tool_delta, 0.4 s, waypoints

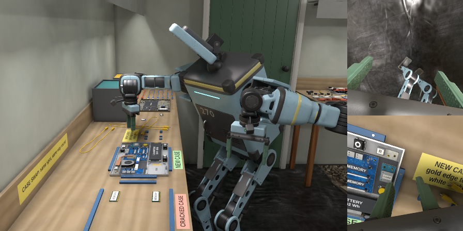R -208 499 1485, 0 100 0, -52 0 86, 38. L 258 439 987, 0 100 0, -90 0 43, 110. Base. Camera 591, 0 28 96, 100 -1 0

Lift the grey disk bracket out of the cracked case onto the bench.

R414623494499499471500 L500500500500500500500
